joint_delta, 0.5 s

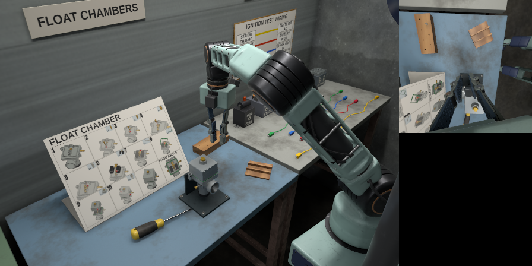R joints 112 -41 97 98 42 80 43, 482 101 186, -1 0 -100, -91 -42 1, 21. Torso joints 283. Base. Camera -198 622 719, 71 -47 -52, -56 -82 -3

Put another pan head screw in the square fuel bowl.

R813448707290491504038500 B500500500
